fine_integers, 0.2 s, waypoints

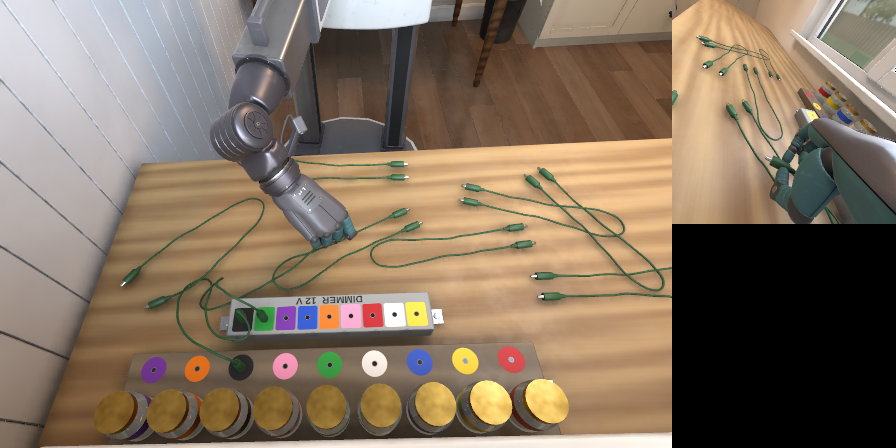R 664 63 36, -8 8 -99, 52 86 2, 0, tips 18 37 104, 20 58 104, 7 31 74, -8 28 67, -17 31 58. Base. Camera 1004 143 582, -55 -11 -83, -13 99 -5
66361,6322,3555,-8140,-29333,-802,0,1813,3673,10411,1958,5835,10410,662,3145,7425,-799,2818,6735,-1673,3059,5805,0,0,0

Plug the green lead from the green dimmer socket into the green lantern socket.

69924,6702,4755,-7991,-31073,-412,13,1913,4773,9711,2159,4635,9710,662,3145,7125,-804,2849,6430,-1671,3076,5664,10,15,0
